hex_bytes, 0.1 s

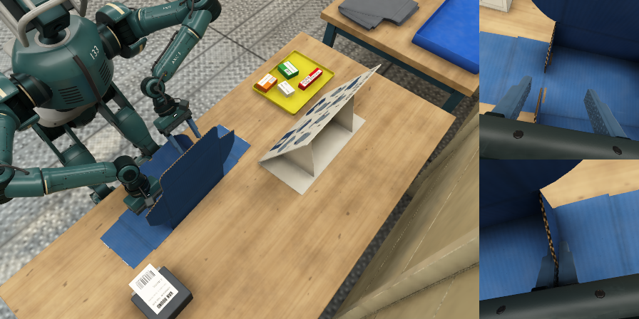R -225 1064 447, 30 92 -24, -63 0 -77, 2. L -139 981 665, 47 78 -41, -65 -1 -76, 72. Base. Camera 1873, 2 85 52, 100 -3 0

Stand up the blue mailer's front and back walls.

800800800800800800F7D76E7BC8567E586E802662800800800
